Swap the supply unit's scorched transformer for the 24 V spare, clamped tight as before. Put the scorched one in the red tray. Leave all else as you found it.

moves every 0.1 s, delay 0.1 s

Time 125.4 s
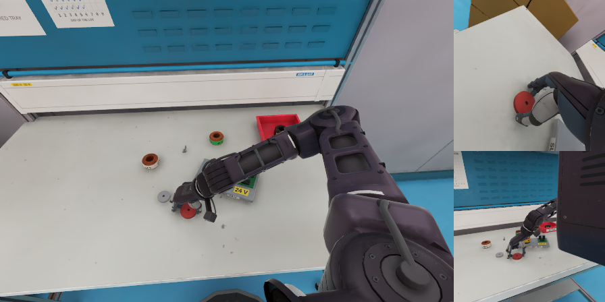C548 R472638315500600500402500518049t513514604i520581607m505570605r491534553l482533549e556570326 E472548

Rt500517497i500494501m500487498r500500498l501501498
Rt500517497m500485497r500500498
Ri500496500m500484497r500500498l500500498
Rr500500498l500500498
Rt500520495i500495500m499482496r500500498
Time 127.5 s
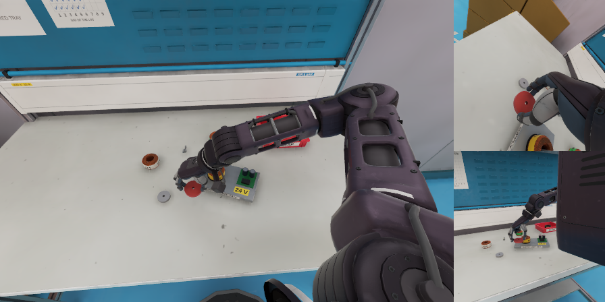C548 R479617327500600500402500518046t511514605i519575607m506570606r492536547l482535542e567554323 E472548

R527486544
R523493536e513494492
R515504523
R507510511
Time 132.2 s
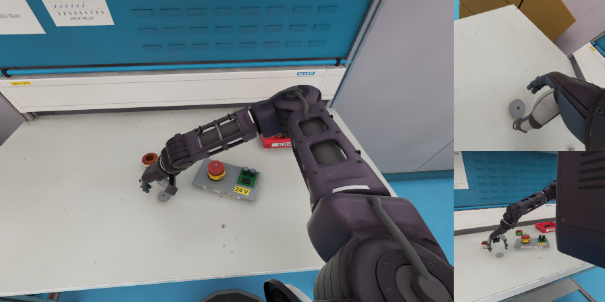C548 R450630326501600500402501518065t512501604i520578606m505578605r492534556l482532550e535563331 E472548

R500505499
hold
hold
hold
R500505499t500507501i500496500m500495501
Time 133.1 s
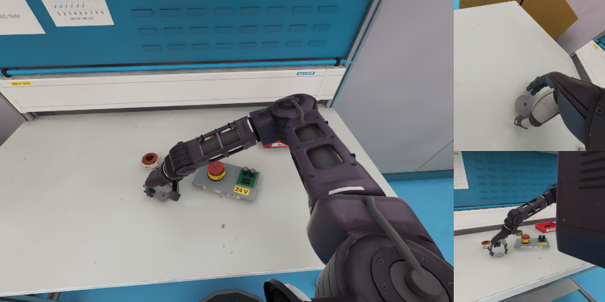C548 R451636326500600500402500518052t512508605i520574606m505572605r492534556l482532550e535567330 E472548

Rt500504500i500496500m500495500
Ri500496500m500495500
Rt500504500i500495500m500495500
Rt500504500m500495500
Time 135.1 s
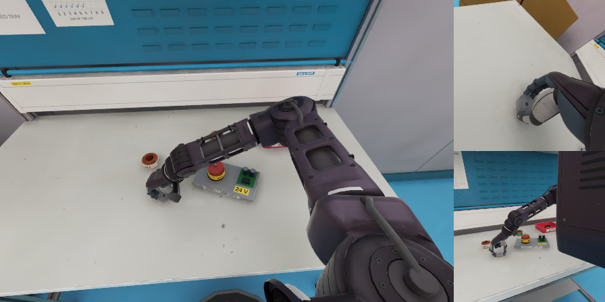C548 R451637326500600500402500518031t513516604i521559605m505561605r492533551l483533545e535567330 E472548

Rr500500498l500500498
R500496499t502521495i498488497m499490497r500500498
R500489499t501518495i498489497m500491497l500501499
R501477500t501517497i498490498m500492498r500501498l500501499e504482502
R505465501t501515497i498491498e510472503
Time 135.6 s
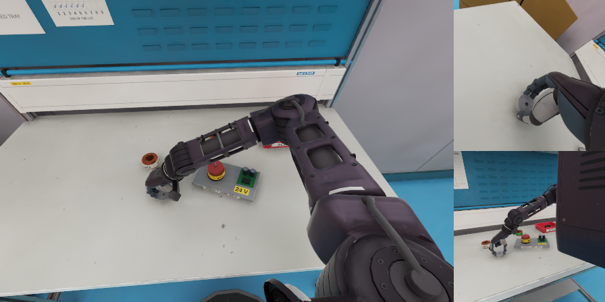C548 R451633326500600500402500518032t512516604i520559605m505561605r492534549l482534544e536564330 E472548

R514460506t501515497m500493498l500501499
R526463511t501514497i499492498r499501499
R537470517m500494498
R543479520l500501500
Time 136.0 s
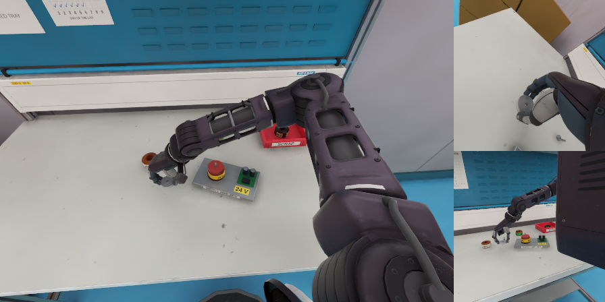C548 R460618331500600500402500518032t512515604i520559606m505561605r492535547l482535543e547553330 E472548

R546485521t501513498i499493499r500501500
R546488521e542490486
R546490521
R546490522
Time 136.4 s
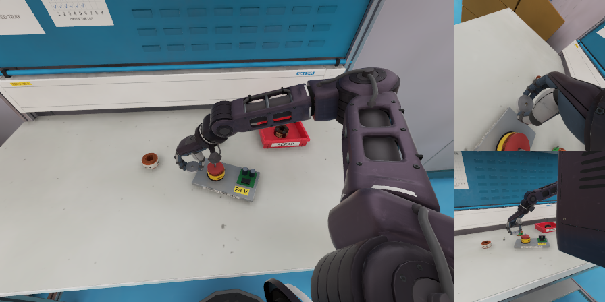C548 R479614340500600500402500518032t512515604i521559606m505561605r492536547l482535543e564550325 E472548

R538496518
R524505511
R510511504
R503509502
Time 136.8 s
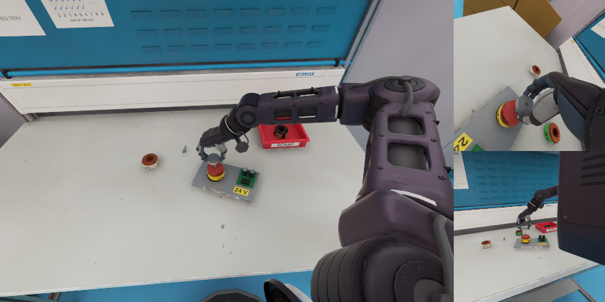C548 R490615345500600500402500518032t512515604i520559606m505561605r492536547l482535543e572552320 E472548

R501504501
R500501499m500495499r500501499
hold
hold
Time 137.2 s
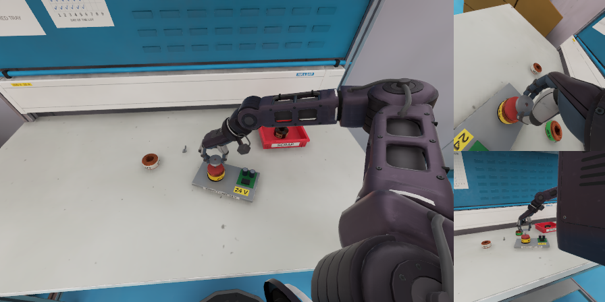C548 R490616346500600500402500518032t512515604i521559606m505561605r492536547l482535543e572552320 E472548

hold
R498501499
R498504498
R498507498
R499509498
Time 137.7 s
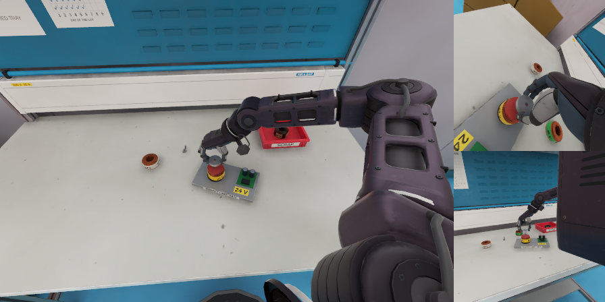C548 R490617345500600500402500518032t512515604i521559606m505561605r492536547l482535543e572553321 E472548

R499509499
R499509499
R499509499
R499508499
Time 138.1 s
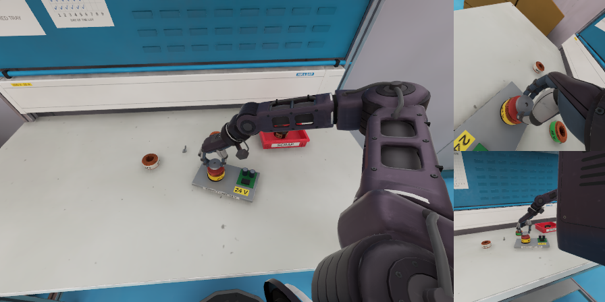C548 R490621345500600500402500518032t512515604i521559606m505561605r492536547l482535543e571554321 E472548

R499505499
R499503499
hold
hold
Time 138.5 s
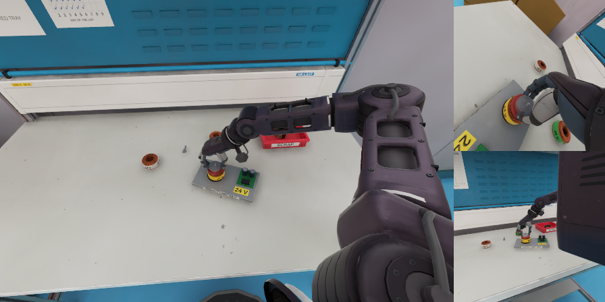C548 R490623345500600500402500518032t512515605i520559606m505561605r492536547l482535543e571555321 E472548

Rt501510499i499495499m500496499
Rt500503500i500498500m500499500
Rt500499500i500501500m500501500
Rt500497500i500504500m500503500
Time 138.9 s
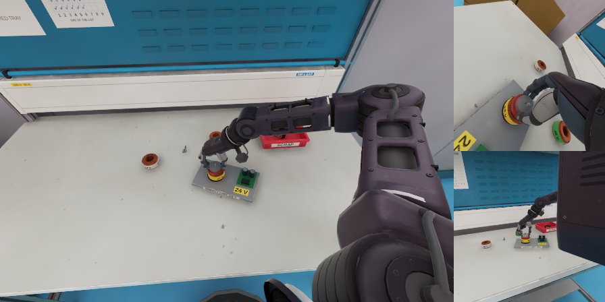C548 R490623345500600500402500518034t512513605i521559606m505561605r492536547l482535543e571555321 E472548

Rt500495500i500505500m500505500
Rt500490499i499514499m500512500r500498503l500498502
Rt500494500i499511499m500509500r500499503l500499502
Rt500498500i499507499m500505500r500498506l500499504
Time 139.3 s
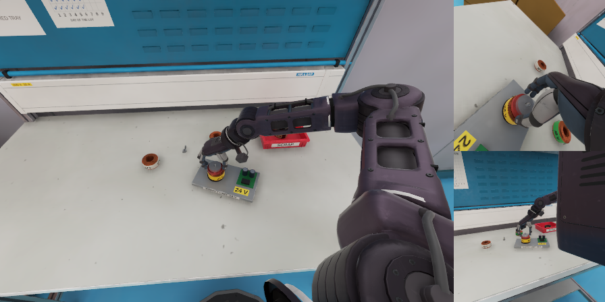C548 R490623345500600500402500518053t512505604i520571605m505571605r492535549l482534544e571555321 E472548

R500497499i500501500r500500504l500499502
R500486499r500500502l501498503
R498475501500499500500r500500502l501499503
R487474512e490488505
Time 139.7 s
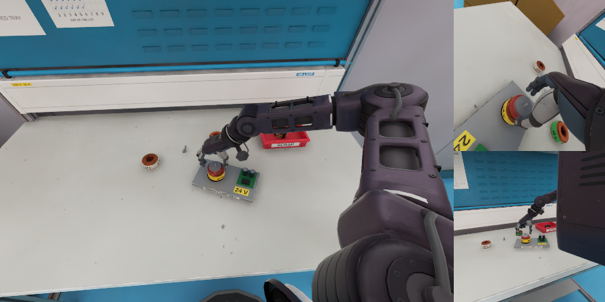C548 R490618345500600500402500518053t512506605i520572605m505572605r492535553l482532548e572554321 E472548

R475482524500499500500e475492513
R464494534500499500500r500500502l500500501e461500518
R460505539500499500500e452507519
R459511541e447513516
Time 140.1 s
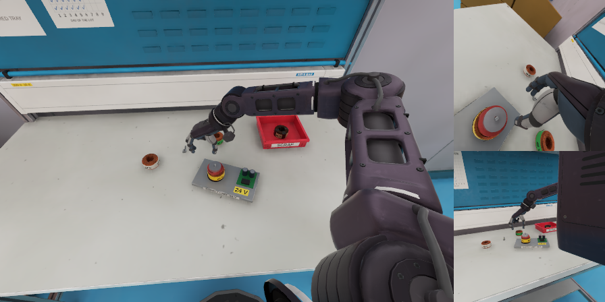C548 R478615358500600499401500516053t512506605i520572605m505572605r492534555l482533550e557553327 E472548

R459513540501499500500e444519513
R462520537e443524508
R467526533501499500500
R479529521
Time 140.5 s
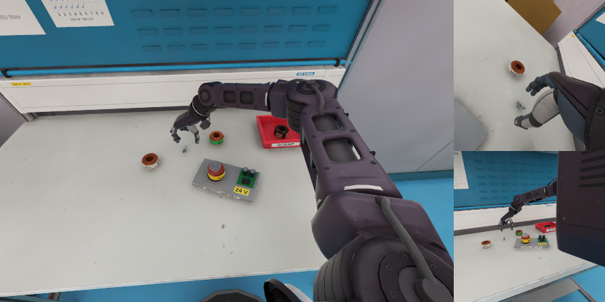C548 R463622373501600499401501514053t512506605i520572605m505572605r492534555l482533550e535561331 E472548

R490527509501499500500
R498518502
R500510499
hold
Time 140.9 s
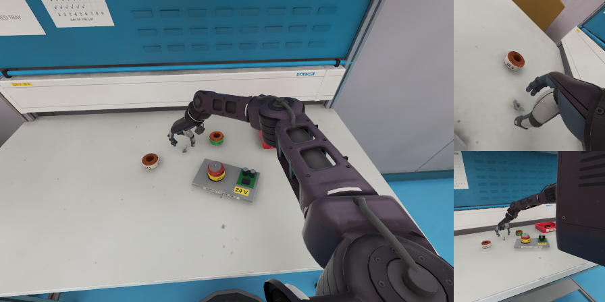C548 R460630375500600500401500513053t512506605i520572605m505572605r492534555l482533550e528568330 E472548

R499501499
hold
hold
hold
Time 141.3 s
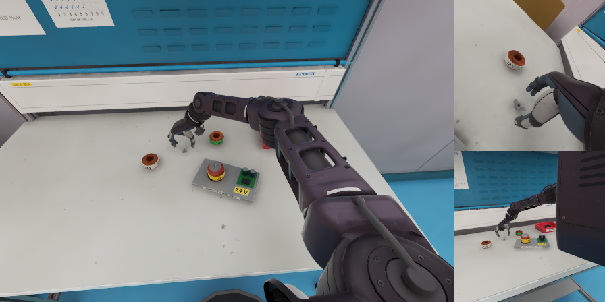C548 R460631376501600500401501514053t512506605i520572605m505572605r492534555l482533550e528568330 E472548

R499506499500503500500t500504500i500495500m500495500
R499513499500507500500
R499517499500507500500t500504500i500495500m500495500
R499515498501505500500t500504500i500495500m500495500
R499509498t500504500i500495500m500495500
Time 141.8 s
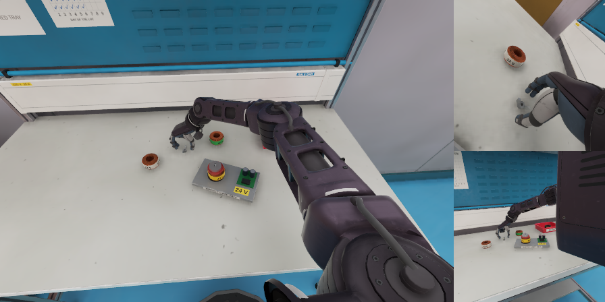C548 R460636376500600500402501521044t512510605i520567605m505567605r492534555l482533550e528571329 E472548

R499503499t500504500i500495500m500495500
Rt500504500i500495500m500495500
Rt500504500i500494500m500495500
Rt500505500i500494500m500495500
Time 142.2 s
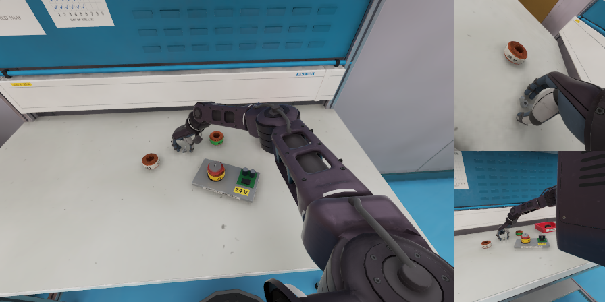C548 R460637376500600500402500522033t512515605i520561606m505560605r492534555l482533550e527571329 E472548

Rt500505500i500494500m500495500
R500500498500500500500t500505500i500494500m500495500
Rt500505500i500494500m500495500
Rt500506500i500494500m500495500
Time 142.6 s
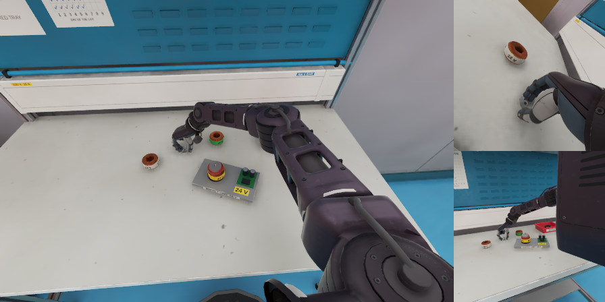C548 R460637376500600500402500522021t512520605i520554606m505554605r492534555l482533550e528571329 E472548

R500500499t500506500i500493500m500495500
Rt500506500i500493500m500495500
Rt500506500i500493500m500495500
Rt500502500m500495500
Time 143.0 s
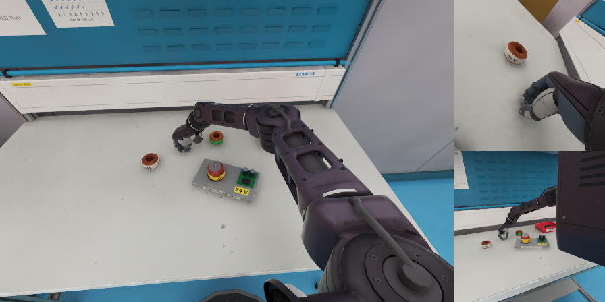C548 R460637376500600500402500522009t512526605i521548606m505548606r492534555l482533550e528571329 E472548

R500497499i499498499
R500489499t501508498i498495498m500498499
R500479499500503500500t502514496i498494498m500497498r500500497l500500498
R501473497500509500500m500497497l501500498e513473505
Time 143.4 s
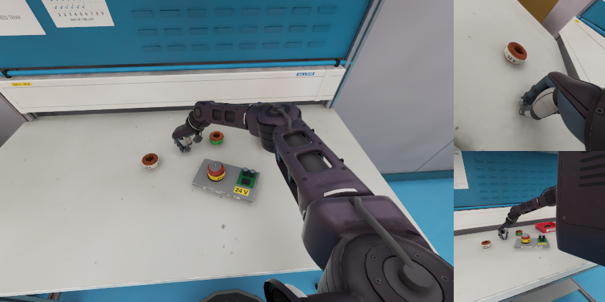C548 R460635376500600500403500522007t511525605i520544606m505546606r492534555l482533550e529569329 E472548

R504471495500514500500t503511497i500498499m500497498e517466505
R507472491500518500500r500500498l501500498e517459504
R512474487500519500500t503511497i499497499m499496498r500500498l500500498
R517477482500520500500t503512497m499495498r500500498e525463498
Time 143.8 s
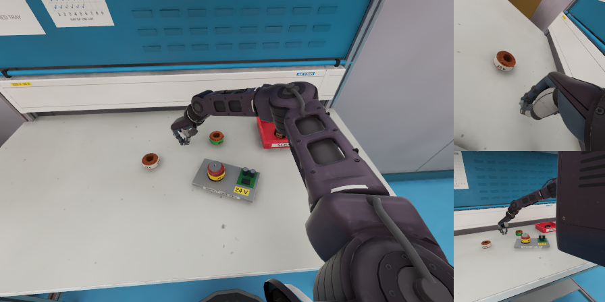C548 R462624374501600501409500541006t511527605i520543606m506547605r492534552l483533547e536553331 E472548

R522481476499520500500r500500498l500500498e529472496
R526484472499520500500r500500498e534482494
R528487471499520500500r500500498l500501498e534489493
R528489470500520500500e534495492
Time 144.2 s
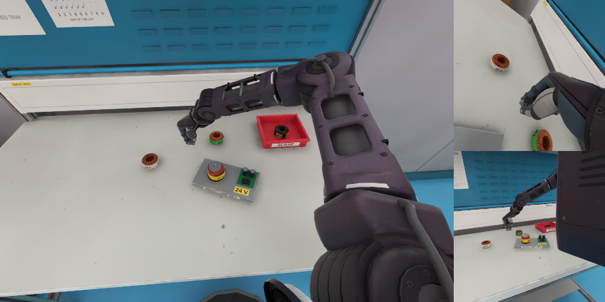C548 R471617365501600500423501564006t511527605i520544606m505546605r492534550l482533545e549545329 E472548

R527490470500520500500t504512496r499501498e530498492
R527491471500520500500e527500492
R527492472500520500500e523501492
R527495473500519500500e521502492
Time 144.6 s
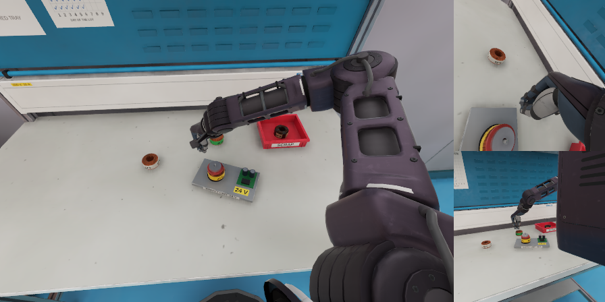C548 R483614353500600500443500582006t512527605i520544606m505546605r491535548l482534544e560545326 E472548

R522499477500517500500i499495498r500501499l500501499e515503494
R513507486499513499500
R505510494499508499500
R501508497t502509498i500498499m500497498
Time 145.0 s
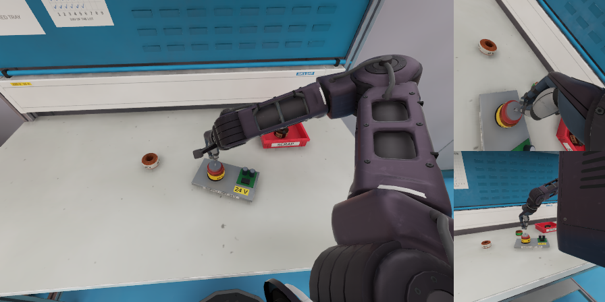C548 R490613346500600500462500592005t512527605i520543606m505546605r491536547l482535543e563545325 E472548

R500504498r500500501l500500501
hold
hold
hold
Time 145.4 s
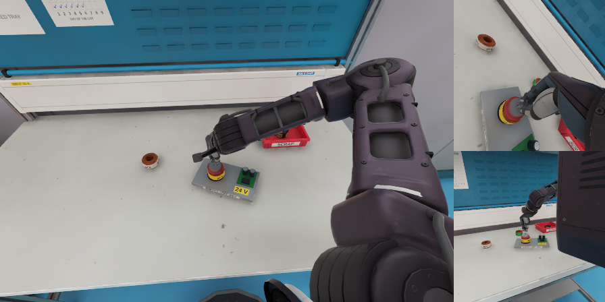C548 R491615346500600500463500593006t512527605i521543606m505547605r491536548l482535544e563546325 E472548

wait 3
R499502500
R498505500
R499506500
R499505500
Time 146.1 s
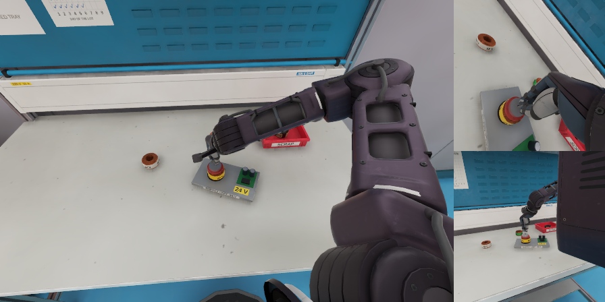C548 R490616346500600500463500593006t512527605i521543606m505547605r491536548l482535544e562547325 E472548

R500505499
R499505499
hold
hold
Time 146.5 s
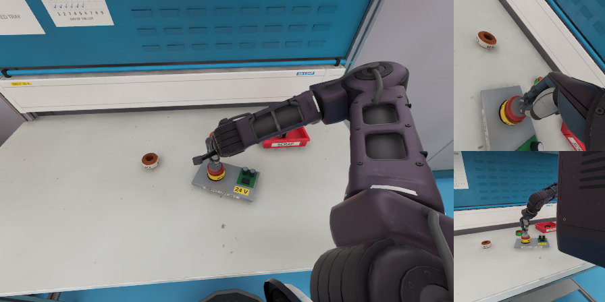C548 R490618346500600500463500593006t512527605i521543606m505547605r491536548l482535544e562548326 E472548

hold
R500501499
R500502499
R500503499
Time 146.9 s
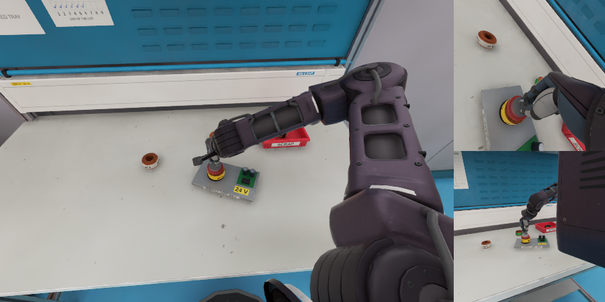C548 R490619346500600500463500593006t512527605i521543606m505547605r491536548l482535544e562548326 E472548

hold
R499501499
Rt503511497i499498499r500500501
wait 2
Rt502506499i499499500m500498500
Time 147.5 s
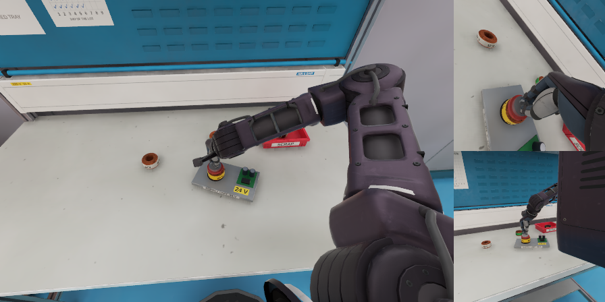C548 R490619346500600500463500593007t511526605i521544606m505547605r491536549l482535544e562549326 E472548

Rt500499500i501500500m500499500r500500499
Rt500498500i500502501m500502500
Rt500496500i500504501m500505500
Rt501491500i499514500m500512500r500500502l500500501
Rt501486499i499519498m500517500r500500503l500500502
Rt501492499i499517499m500512500r500500503l501499504
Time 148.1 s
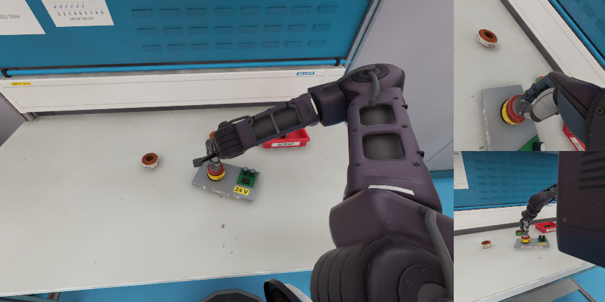C548 R490620346500600500463500593026t512517605i520555606m505558605r492535550l481535545e562549326 E472548

Rt501497499i500510499r500500503l500499503
Ri500503500l500500502
Rt500501500l500500501
Rr500500501l500500501
Rr500500501
hold
Rr500499501l501500501
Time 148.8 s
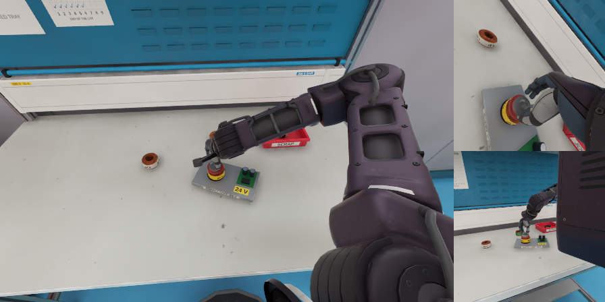C548 R490620346500600500463500593037t512515604i520564605m505564605r492535554l482534549e562549326 E472548

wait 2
R497498501r500499501l500499501
R494497502
R492497503
R492497504
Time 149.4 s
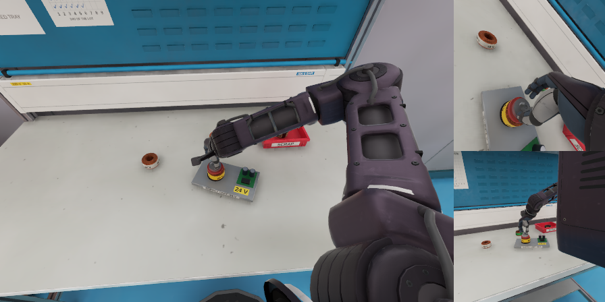C548 R488619347500600500463500593037t512515604i520564605m505564605r492534555l482533550e560548326 E472548

R493498504
R493499503
R494500503
R494500504t501502500
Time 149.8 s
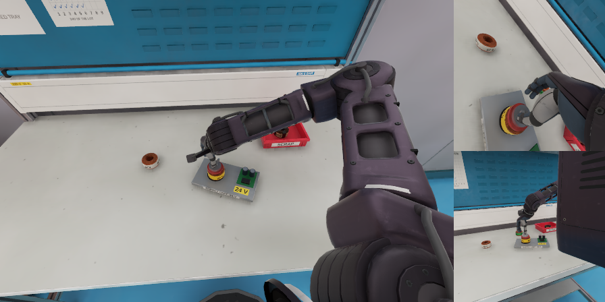C548 R486619349500600500463500593039t511512604i520564605m505564605r492534555l482533550e557548327 E472548

R494500505
R495500505t503505500
R497500506t503506500
R498500507t504507500e497496501
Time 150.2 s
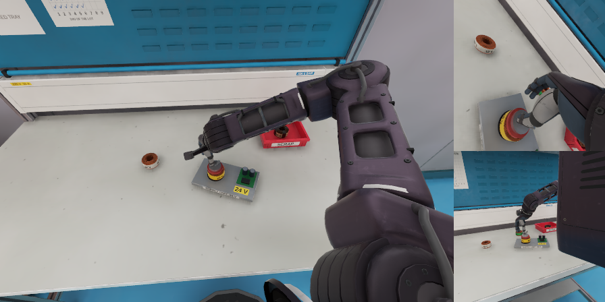C548 R485619351500600500463500593040t511511604i520564605m505564605r492534555l482533550e556548328 E472548

R499500507t504508500e499497500
R499500507t503509500
R496500508t502510499
R494499509t501510499
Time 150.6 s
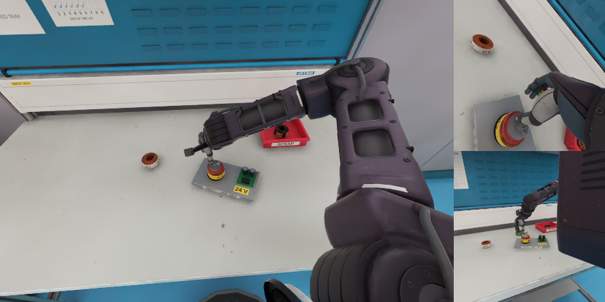C548 R484618354500600500463500593038t515513605i520564605m505564605r492534555l482533550e555547328 E472548

R496500511
R502500511t499501500
R511499508t498496500
R517499502t498495500
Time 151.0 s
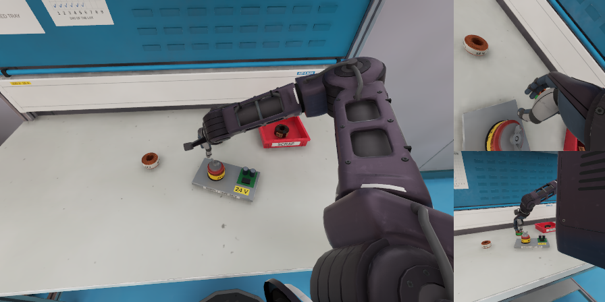C548 R485618358500600500463500593032t514519604i520564605m505564605r492534555l482533550e556547328 E472548

R518499493
R515500486
R510500481e513500495
R505500479e508499497
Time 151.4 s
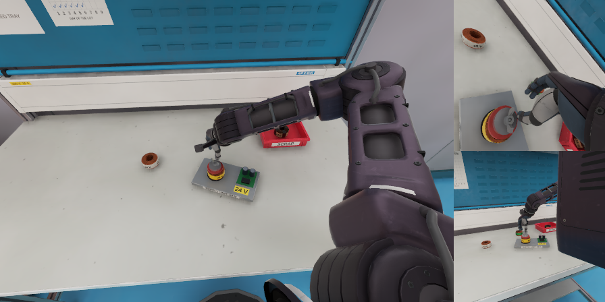C548 R491618354500600500463500593036t513516604i520564605m505564605r492534555l482533550e562548325 E472548

R500499483e503499499
R497500488e497499501
R495500491t501496501e495499502
R493500493t502495501e496501502
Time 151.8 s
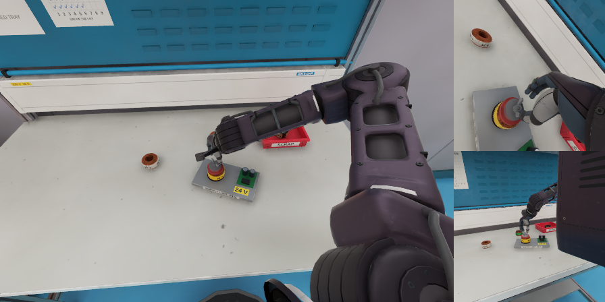C548 R491620349500600500463500593032t510519604i520564605m505564605r492534555l482533550e562548325 E472548

R492500494t503494501e495501502
R491500495t505494501
R490500497t506494501
R490500499t507495501
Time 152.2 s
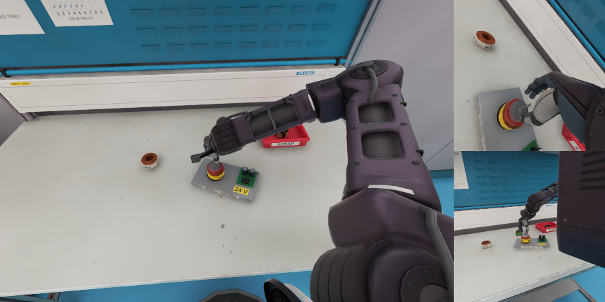C548 R488618348500600500463500593036t508515604i520564605m505564605r492534555l482533550e559547326 E472548

R490500501t508496501
R491500502t509498501
R492499504t509500500
R493499505t509502500
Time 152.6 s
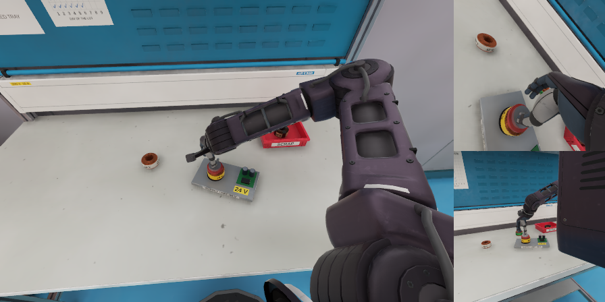C548 R486619349500600500463500593042t512510605i520564605m505564605r492534555l482533550e557547327 E472548

R494499506t508504500
R496499507t506506500
R498499508t504508500
R499500508t501508499
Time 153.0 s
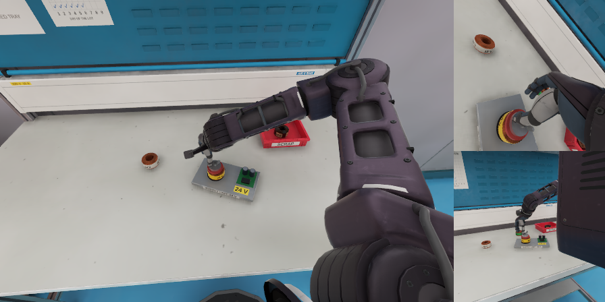C548 R485619352500600500463500593041t517510605i520564605m505564605r492534555l482533550e556548328 E472548

R500500505t500509499
Rt498508499
Rt497507499
Rt496506499
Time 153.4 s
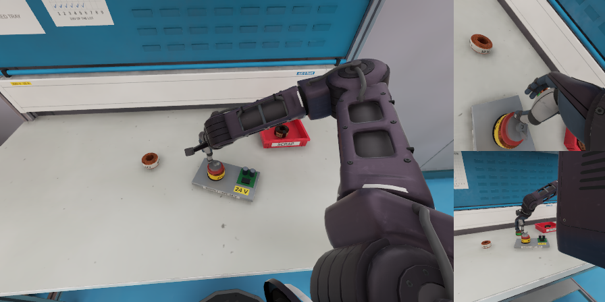C548 R485619353500600500463500593037t517515605i520564605m505564605r492534555l482533550e556548328 E472548

Rt496506499
Rt496505499
hold
Rt497504500
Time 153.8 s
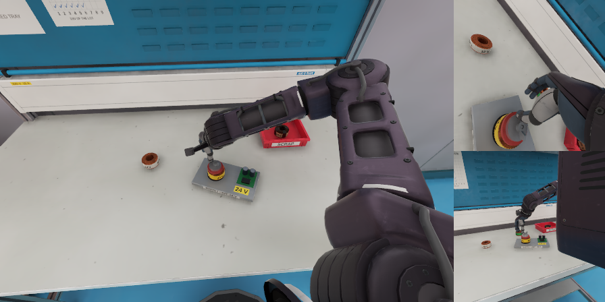C548 R485619353500600500463500593035t514517604i520564605m505564605r492534555l482533550e556548328 E472548

Rt497503500
Rt497503500
hold
Rt497502499
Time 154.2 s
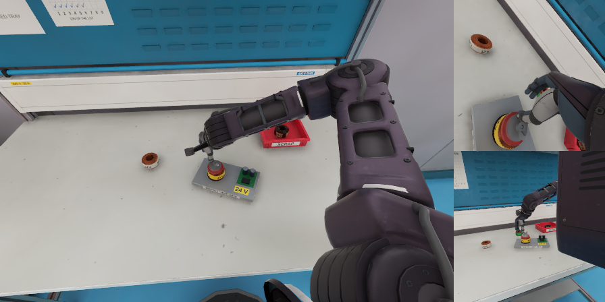C548 R485619353500600500463500593034t513517605i520564605m505564605r492534555l482533550e556548328 E472548

hold
hold
Rt497501500
R499499500
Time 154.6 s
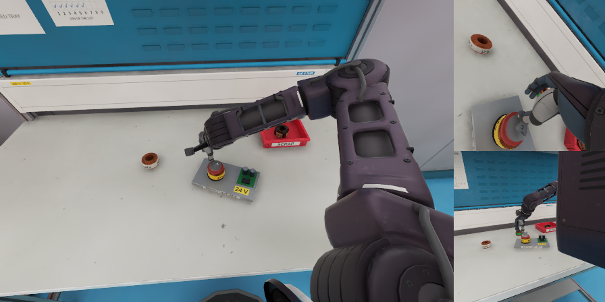C548 R485619353500600500463500593035t512516604i520564605m505564605r492534555l482533550e556548328 E472548

R497499502
R494499505t498501500
R496499509
R500500512
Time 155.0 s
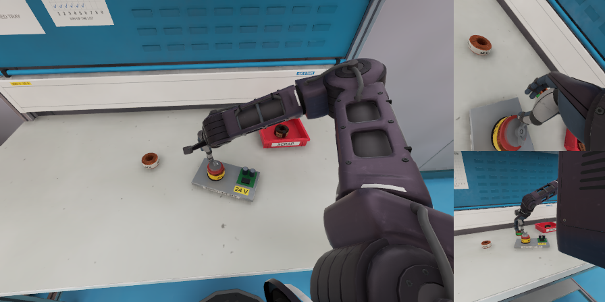C548 R483619356500600500463500593035t511516604i520564605m505564605r492534555l482533550e555548328 E472548

R508500509t501499500
R516500503t502499500e513498496
R519499495
R517499487t501499500
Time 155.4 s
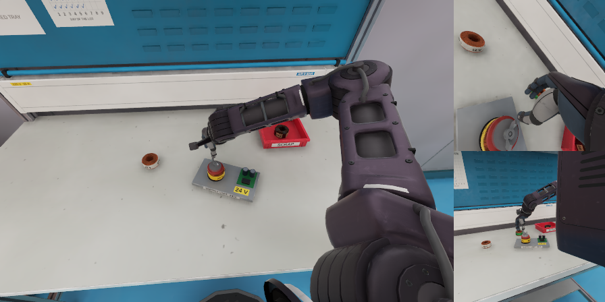C548 R488620358500600500463500593036t512516604i520564605m505564605r492534555l482533550e559549327 E472548

R511500481
R506499479
R500499482
R497500488
